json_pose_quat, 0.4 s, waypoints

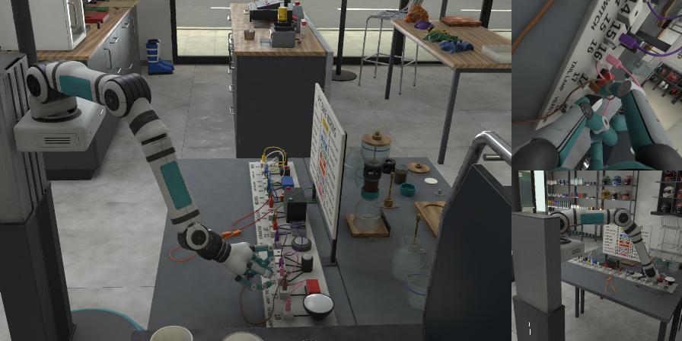R 691 -377 81, 81 8 -58, 56 -37 74, 39, tips 0 28 99, 19 -6 146, 16 21 108, -16 21 108, -19 -6 147. Base. Camera 561 -1636 1022, 6 90 -44, 100 -6 2
{"arm": {"position": [0.691, -0.377, 0.081], "rotation": [0.228, 0.726, 0.512, 0.399], "gripper": 0.039, "thumb": [0.000, 0.028, 0.099], "index": [0.019, -0.006, 0.146], "middle": [0.016, 0.021, 0.108], "ring": [-0.016, 0.021, 0.108], "little": [-0.019, -0.006, 0.147]}, "base": [0.000, 0.000, 0.000]}

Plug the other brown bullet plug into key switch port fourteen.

{"arm": {"position": [0.672, -0.367, 0.084], "rotation": [0.047, 0.816, 0.367, 0.444], "gripper": 0.038, "thumb": [0.000, 0.028, 0.100], "middle": [0.016, 0.022, 0.109], "ring": [-0.016, 0.022, 0.109], "little": [-0.020, -0.006, 0.147]}}
